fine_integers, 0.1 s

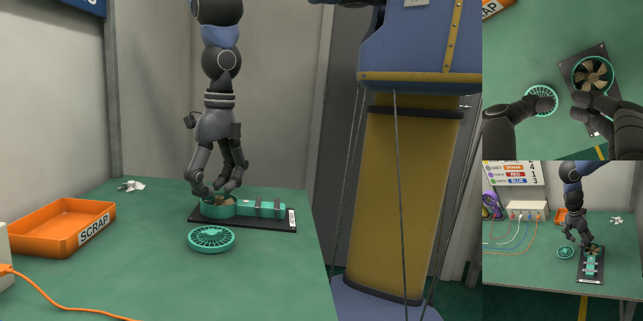R 742 -369 80, 1 -1 -100, -99 13 -1, 24, tips 0 -24 159, 15 22 160, -15 23 160. Base. Camera 1256 -57 304, -87 -43 -25, -46 89 5
74209,-36880,8029,-20667,23623,-217,2432,0,-2436,15890,1517,2240,15990,-1517,2251,16008,0,0,0

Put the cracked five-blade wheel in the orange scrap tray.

71594,-38159,8260,-16569,26746,-86,2450,0,-2426,15892,1517,2252,15981,-1517,2265,16029,1,1,0
